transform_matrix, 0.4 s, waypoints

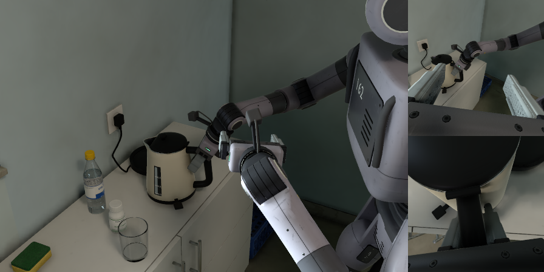R 532 -253 115, 49 -12 -87, -21 -98 1, 27. L 392 87 410, 9 -97 -23, -99 -8 -8, 94. Camera 433 923 916, 5 -86 -51, -100 -7 1
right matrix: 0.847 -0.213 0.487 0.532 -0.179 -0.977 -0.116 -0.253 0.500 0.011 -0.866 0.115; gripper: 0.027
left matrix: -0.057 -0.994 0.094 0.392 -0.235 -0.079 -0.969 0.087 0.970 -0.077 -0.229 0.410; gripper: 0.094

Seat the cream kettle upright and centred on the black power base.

right matrix: 0.833 -0.215 0.510 0.534 -0.180 -0.977 -0.119 -0.251 0.523 0.007 -0.852 0.155; gripper: 0.017
left matrix: -0.058 -0.994 0.095 0.391 -0.234 -0.079 -0.969 0.088 0.970 -0.079 -0.228 0.411
